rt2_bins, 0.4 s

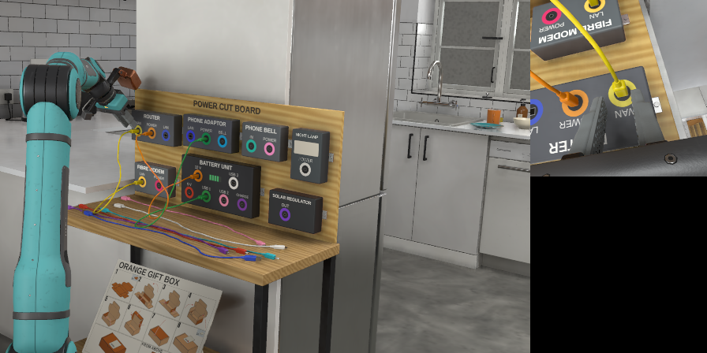R 662 601 256, 70 10 -70, -14 99 0, 27. Camera -525 -1259 545, 68 70 -20, 72 -69 4

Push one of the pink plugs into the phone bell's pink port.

0 82 78 138 129 134 101 192
